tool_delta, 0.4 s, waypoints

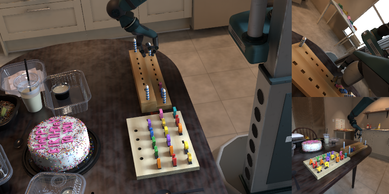R -39 870 1342, 0 99 -16, 98 3 20, 9, tips 15 30 124, 15 64 126, 7 44 75. Base. Camera 1016, -4 63 77, 100 6 0

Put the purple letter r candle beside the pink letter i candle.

R501499500497503505499t500499500i500500500m500500500 B500500500
